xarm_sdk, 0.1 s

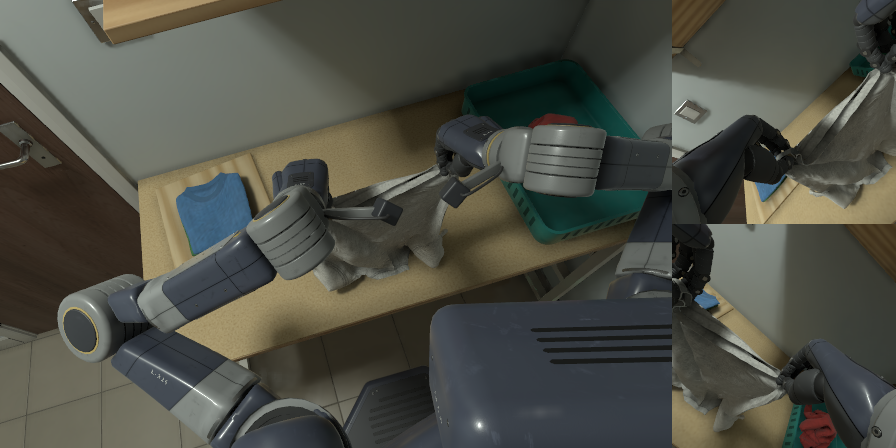R 412 -104 1137, 14 2 -99, 98 17 14, 0, tips 10 54 118, 18 49 122, 2 61 127, -12 51 121, -27 52 110. L 413 104 1138, 14 -2 -99, -97 18 -14, 0, tips 17 -43 122, 22 -57 126, 4 -55 125, -12 -51 122, -28 -53 110. Base. Camera 86 115 1687, 46 -4 -88, -26 -96 -9
right.set_servo_cartesian([412.4, -104.1, 1137.3, 172.0, 0.0, 99.7])
right.set_gripper_position(0)
right.move_thumb(9.8, 53.7, 118.4)
right.move_index(18.1, 49.0, 122.5)
right.move_middle(1.6, 60.8, 127.3)
right.move_ring(-12.4, 50.8, 121.4)
right.move_little(-27.3, 52.4, 109.6)
left.set_servo_cartesian([413.0, 103.6, 1137.6, -172.0, 0.0, -100.3])
left.set_gripper_position(0)
left.move_thumb(17.1, -43.2, 122.5)
left.move_index(22.3, -57.1, 125.9)
left.move_middle(3.8, -55.0, 124.7)
left.move_ring(-12.3, -51.0, 121.6)
left.move_little(-27.5, -52.6, 109.6)
base.move(0.0, 0.0, 0.0)

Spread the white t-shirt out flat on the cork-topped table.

right.set_servo_cartesian([414.8, -104.0, 1136.5, 172.0, 0.0, 99.7])
right.move_thumb(19.6, 72.2, 107.0)
right.move_index(19.2, 37.6, 117.1)
right.move_middle(4.3, 45.8, 119.9)
right.move_ring(-12.3, 50.3, 121.2)
right.move_little(-27.2, 52.4, 109.6)
left.set_servo_cartesian([415.4, 103.8, 1136.7, -172.1, 0.0, -100.3])
left.move_thumb(17.4, -56.9, 116.7)
left.move_index(20.6, -45.0, 121.3)
left.move_middle(4.1, -51.2, 122.9)
left.move_ring(-12.0, -51.2, 121.6)
left.move_little(-27.5, -53.0, 109.6)
base.move(-14.6, 0.0, 0.0)
